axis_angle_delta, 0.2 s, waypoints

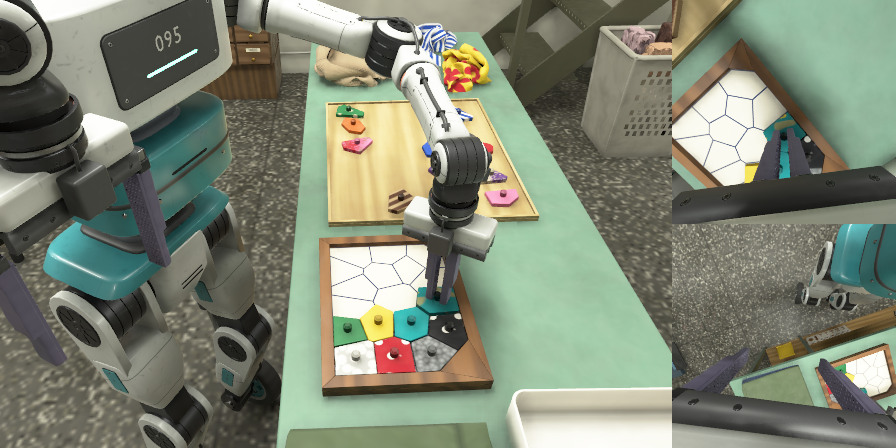R 300 -300 310, 0 0 -100, 0 100 0, 128. L 529 99 43, 0 0 -100, 100 -4 0, 13. Base. Camera 662 -503 687, -36 68 -64, 89 46 -2

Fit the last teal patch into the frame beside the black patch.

right position: 0.0 0.0 0.0
left position: 0.1 -0.1 -0.4; rotation: -0.17 -0.98 0.05 0.1; gripper: 0.0
base: 0.0 0.0 0.0
